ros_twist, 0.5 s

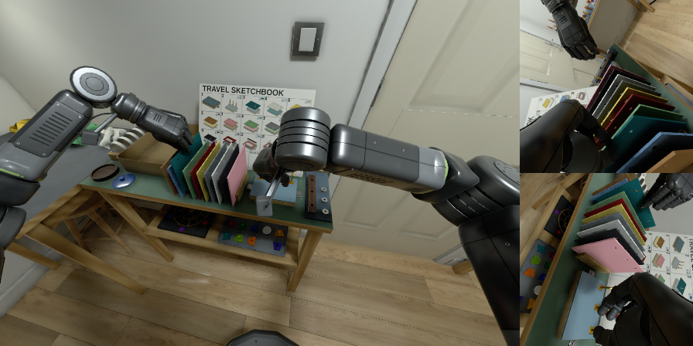R 490 -18 935, 32 -38 -87, 56 82 -15, 14, tips 15 32 124, 21 60 126, 4 61 126, -13 61 122, -28 63 109. L 586 265 959, 41 -6 -91, 14 99 0, 0, tips 15 -39 124, 17 -52 125, 6 -43 69, -10 -40 61, -21 -39 55. Base. Head 4 33. Camera 173 8 1258, 73 6 -68, 7 -100 -1

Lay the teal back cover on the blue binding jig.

right_twist: {linear: {x: -0.061, y: 0.049, z: 0.017}, angular: {x: -0.50, y: -0.02, z: 0.51}}
right_gripper: {position: 0.013}
right_thumb: {thumb_x: -0.002, thumb_y: -0.005, thumb_z: 0.004}
right_index: {index_x: 0.000, index_y: 0.006, index_z: 0.000}
right_middle: {middle_x: 0.000, middle_y: 0.004, middle_z: 0.002}
right_ring: {ring_x: 0.000, ring_y: 0.000, ring_z: 0.000}
right_little: {little_x: 0.000, little_y: 0.000, little_z: 0.000}
left_twist: {linear: {x: -0.001, y: -0.001, z: 0.218}, angular: {x: -0.02, y: 0.00, z: 0.00}}
left_gripper: {position: 0.000}
left_thumb: {thumb_x: 0.000, thumb_y: 0.000, thumb_z: 0.000}
left_index: {index_x: 0.000, index_y: 0.000, index_z: 0.000}
left_middle: {middle_x: 0.000, middle_y: 0.000, middle_z: -0.010}
left_ring: {ring_x: 0.000, ring_y: -0.002, ring_z: -0.007}
left_little: {little_x: -0.002, little_y: -0.002, little_z: -0.007}
cmd_vel: {linear: {x: 0.000, y: 0.000}, angular: {z: 0.000}}
head: {pan: 0.00, tilt: 0.00}
